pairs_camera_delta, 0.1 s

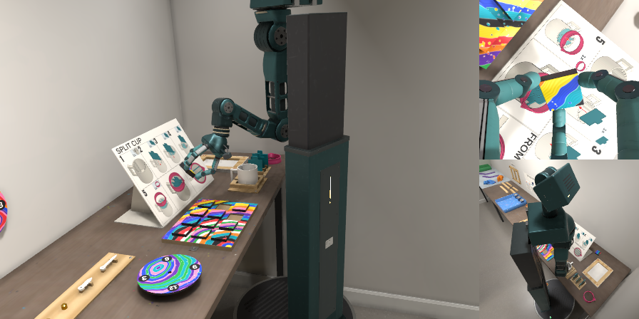R -170 32 1333, -70 71 -4, -69 -69 -22, 52, tips 0 -35 152, 30 17 152, -30 17 152. Base. Camera 602, -6 -94 -33

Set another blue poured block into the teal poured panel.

position x=+20 y=+17 z=-9 rotation rx=-10.3 ry=+17.4 rz=-7.2 grip=-15 thumb thumb_x=+0 thumb_y=+12 thumb_z=-4 index index_x=-14 index_y=-10 index_z=-5 middle middle_x=+14 middle_y=-10 middle_z=-6 | base forward=+0 left=+0 turn_left=+0.0
